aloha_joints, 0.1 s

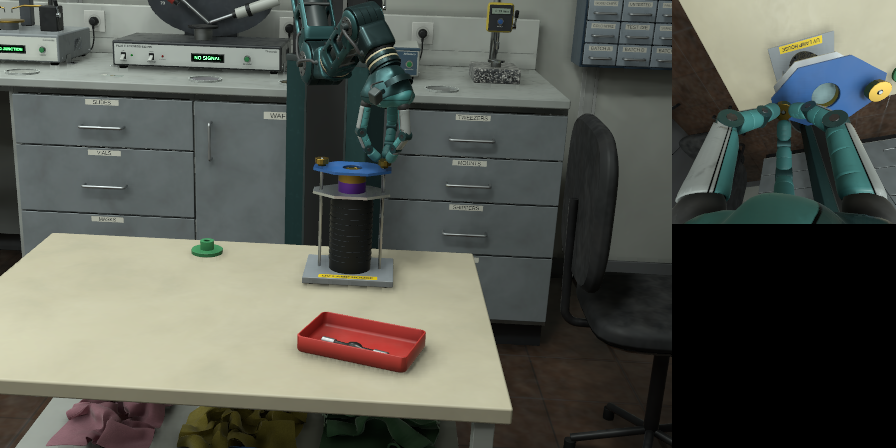R joints -46 29 92 16 -84 159, 409 380 243, 0 -1 -100, -33 -94 1, 14, tips 0 -15 152, 13 8 153, -14 8 153. Torso joints 725. Base. Camera 1868 1031 602, -85 -44 -30, -46 89 3
[-0.798, 0.513, 1.599, 0.273, -1.472, 2.774, 0.09, 0.000, -0.015, 0.152, 0.013, 0.008, 0.153, -0.014, 0.008, 0.153, 0.725, 0.000, 0.000, 0.000]

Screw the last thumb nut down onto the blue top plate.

[-0.747, 0.564, 1.523, 0.521, -1.605, 2.393, 0.09, 0.000, -0.015, 0.153, 0.014, 0.007, 0.152, -0.013, 0.007, 0.152, 0.725, 0.000, 0.000, 0.000]
